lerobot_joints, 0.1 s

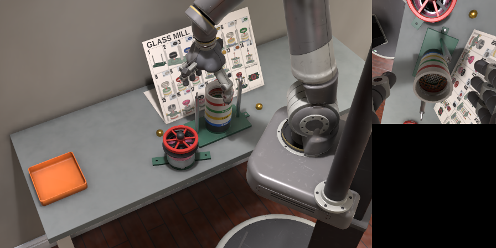R joints -22 8 -40 134 -13 46 -12, 402 -125 225, -2 -10 -100, 96 -29 0, 126, tips 0 -76 176, 30 74 178, 0 73 178, -30 74 178. Torso joints 772. Base. Camera -72 879 1235, 33 -60 -73, -88 -47 -2
{"j1.pos": -22.4, "j2.pos": 8.1, "j3.pos": -39.8, "j4.pos": 134.0, "j5.pos": -12.7, "j6.pos": 45.9, "j7.pos": -12.0, "grip.pos": 83, "thumb_x.pos": 0.0, "thumb_y.pos": -75.7, "thumb_z.pos": 175.7, "index_x.pos": 30.3, "index_y.pos": 73.6, "index_z.pos": 178.1, "middle_x.pos": 0.0, "middle_y.pos": 73.4, "middle_z.pos": 178.3, "ring_x.pos": -30.3, "ring_y.pos": 73.5, "ring_z.pos": 178.3, "t1.pos": 771.9, "forward.pos": 0.0, "left.pos": 0.0, "turn_left.pos": 0.0}

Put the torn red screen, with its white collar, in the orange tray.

{"j1.pos": -13.7, "j2.pos": 7.1, "j3.pos": -38.7, "j4.pos": 133.4, "j5.pos": -7.5, "j6.pos": 47.5, "j7.pos": -26.1, "grip.pos": 83, "thumb_x.pos": 0.0, "thumb_y.pos": -75.5, "thumb_z.pos": 175.5, "index_x.pos": 30.3, "index_y.pos": 73.2, "index_z.pos": 178.2, "middle_x.pos": 0.0, "middle_y.pos": 73.4, "middle_z.pos": 178.3, "ring_x.pos": -30.3, "ring_y.pos": 74.3, "ring_z.pos": 178.0, "t1.pos": 771.7, "forward.pos": -0.1, "left.pos": 0.0, "turn_left.pos": 0.0}
